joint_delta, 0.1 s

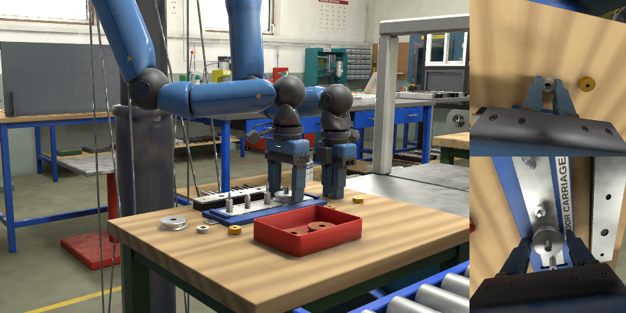R joints -41 14 82 0 -96 -49, 413 74 915, 0 0 -100, -100 0 0, 64. L joints 1 -2 98 0 -96 -91, 423 221 894, 0 0 -100, 100 0 0, 23. Torso joints 822. Base. Camera 1235 -698 1191, -78 60 -17, 61 80 0

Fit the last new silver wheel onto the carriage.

R499501533500466501500 L500500510500490500489 B500500500
